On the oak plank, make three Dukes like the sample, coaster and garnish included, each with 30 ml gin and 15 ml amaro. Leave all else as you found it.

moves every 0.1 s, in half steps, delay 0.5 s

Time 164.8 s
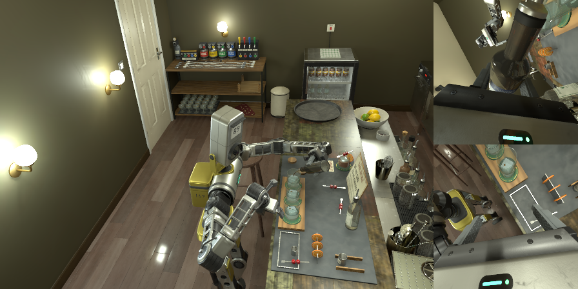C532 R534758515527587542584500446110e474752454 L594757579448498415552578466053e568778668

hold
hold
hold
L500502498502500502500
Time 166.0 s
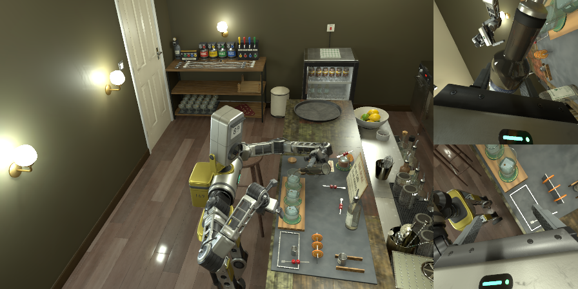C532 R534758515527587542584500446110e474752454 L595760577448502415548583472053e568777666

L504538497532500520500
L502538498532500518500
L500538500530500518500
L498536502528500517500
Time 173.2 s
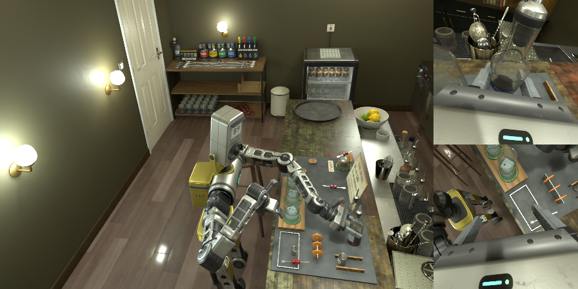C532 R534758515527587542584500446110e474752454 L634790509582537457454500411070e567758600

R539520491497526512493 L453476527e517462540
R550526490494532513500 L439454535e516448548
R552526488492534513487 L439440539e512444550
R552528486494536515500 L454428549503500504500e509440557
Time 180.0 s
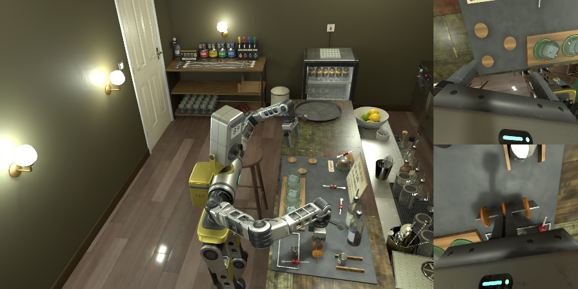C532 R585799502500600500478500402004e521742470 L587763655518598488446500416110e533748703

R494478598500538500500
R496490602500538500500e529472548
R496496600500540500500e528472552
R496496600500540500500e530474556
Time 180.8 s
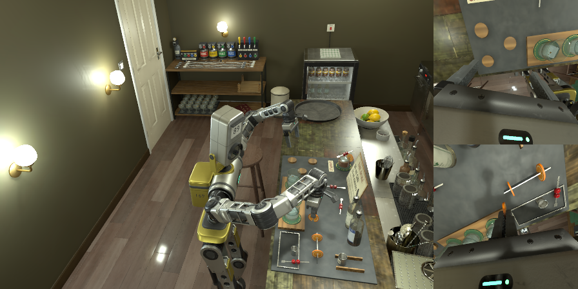C532 R584776525500600500451500413004e527728482 L587763655518598488446500416110e533748703

R496496600502540500500e521482577
R496496600502540500500
R496496600500540500500
R496494600500540500500
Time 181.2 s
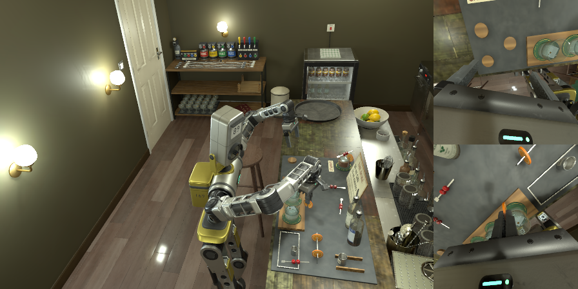C532 R583775546500600500427500431004e533723495 L587763655518598488446500416110e533748703

R494494600500538498500
R494496598500538498500e502498589
R495496592500536498500e498500588
R496496582502532500500e495506580
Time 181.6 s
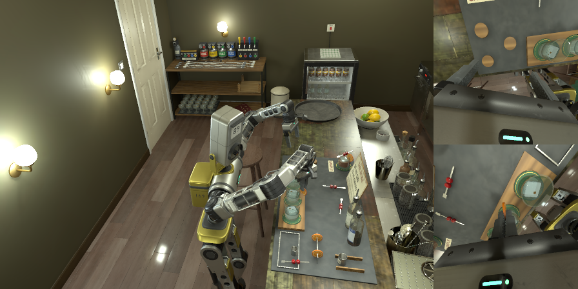C532 R582774568500600500411500455004e537719511 L587763655518598488446500416110e533749703

R497498558502522500500
R500498532500514500500
R500498514
R499500508500502500500
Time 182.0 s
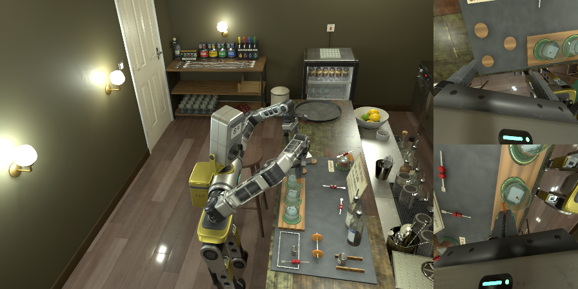C532 R580773589500600499402500482004e539718530 L587763655518598488446500416110e533748703

hold
hold
hold
R502516500
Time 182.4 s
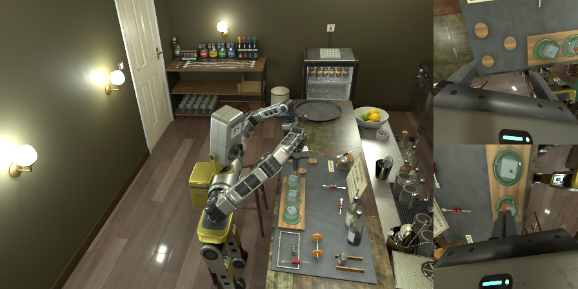C532 R580772602500600499400500500004e538720544 L587763655518598488446500416110e533748703

R502534500
R502542500
R502538500502502498500
R500530500
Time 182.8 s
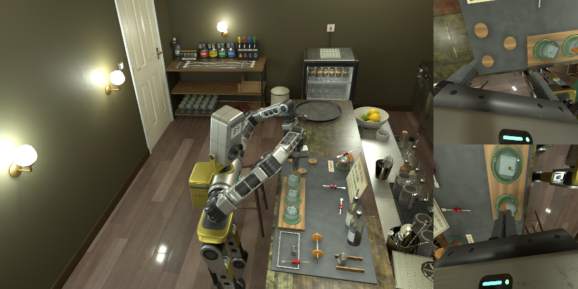C532 R580772603500600499400500501004e538720545 L587763655518598488446500416110e533748703

R500524500
R500514500
R500506500
hold
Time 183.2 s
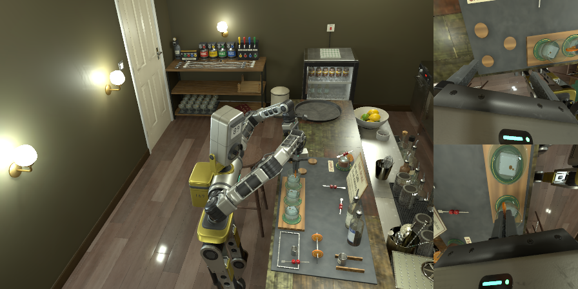C532 R580778604500600499400500501004e540722544 L587763655518598488446500416110e533748703

R500502500500500500518
hold
R500500500
hold
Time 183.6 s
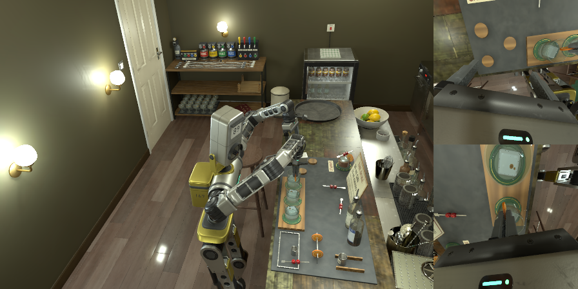C532 R580783603501600500400501502004e541723543 L587763655518598488446500416110e533748703

hold
hold
hold
R500472500500498500500
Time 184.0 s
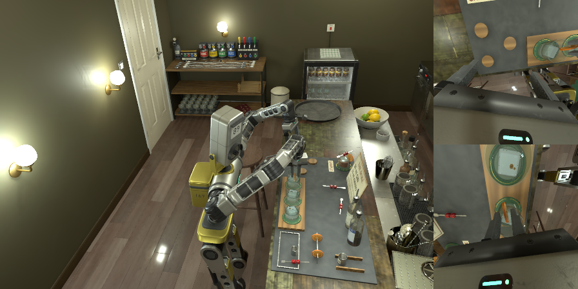C532 R580783603501600500400501502022e541723543 L587763655518598488446500416110e533748703

R499448492500496500500
R501452460500486500500e490474469 L500500500
R501470424500474502514e494474433
R502490400500466502500e497482409
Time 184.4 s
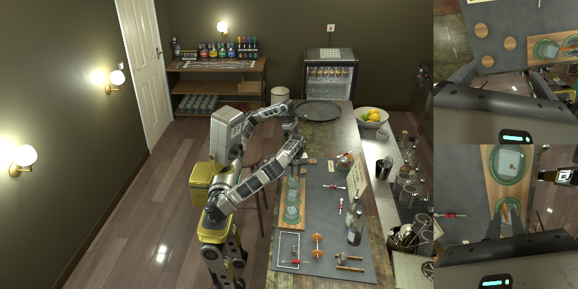C532 R580783603501600500400501502022e541723543 L587763655518598488446500416110e533748703

R503504394500464500523
R503512394500464500500
R503512394498462500513
R501512393498462500500e485508410
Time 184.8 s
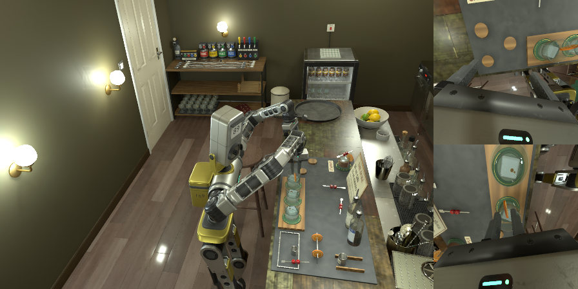C532 R580776600501600500400501497022e539720540 L587763655518598488446500416110e533748703

R501512393500464502500e480510415
R503512394500464502500
R503512394498462500500
R503512394498462500500
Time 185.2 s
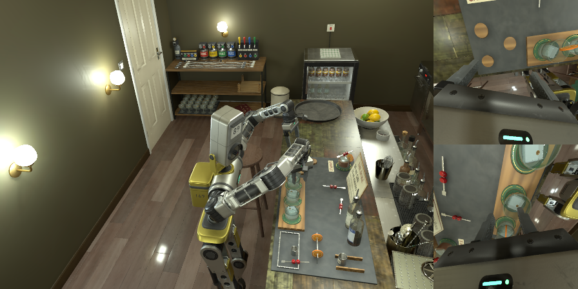C532 R581775578501600501404501472049e539718519 L587763655518598488446500416110e533749703

R501512393500464500500
R501512393500464502500e465522437
R502512396498462500500
R502510396498462500500
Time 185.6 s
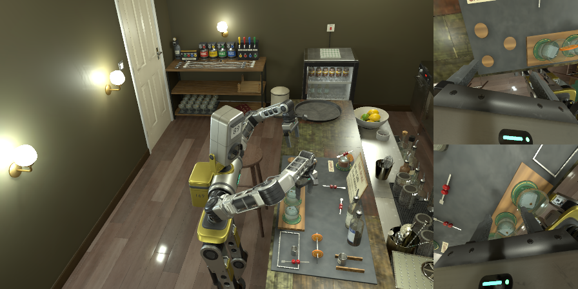C532 R581778555500600501416500446062e535721500 L587763655518598488446500416110e533748703

R503512394500462500500
R503512392500462500500
R502512396498464500500e466520464
R501510409498468500500
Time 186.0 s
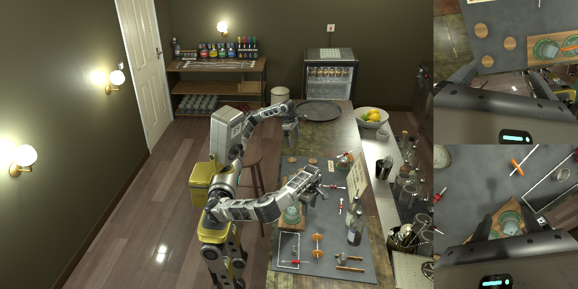C532 R582780532500600501433501425062e528727484 L587763655518598488446500416110e533748703

R501506424498472500500
R502506448500482500500
R501502472500490500500
R501502488
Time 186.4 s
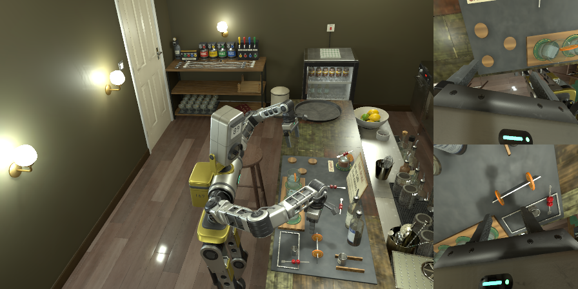C532 R583783509500600501457501410062e520734473 L587763655518598488446500416110e533748703

R501500494498498500500
hold
hold
hold
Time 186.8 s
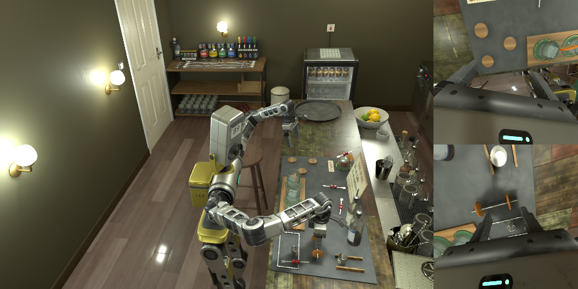C532 R583785493500600500475501403062e515737468 L587763655518598488446500416110e533748703

R500522500500498500464
R502546500
R502556498
R500550498e500514496
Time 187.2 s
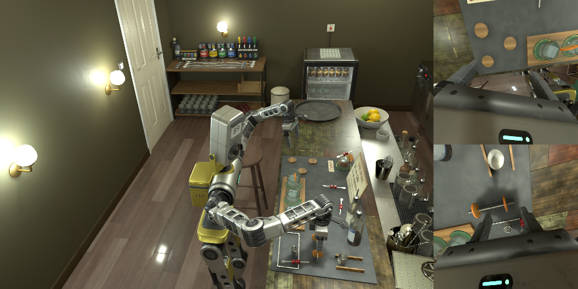C532 R583785491500600500478500403062e515737467 L587763655518598488446500416110e533748703

R498538500
R500524502
R500512500
R500506500
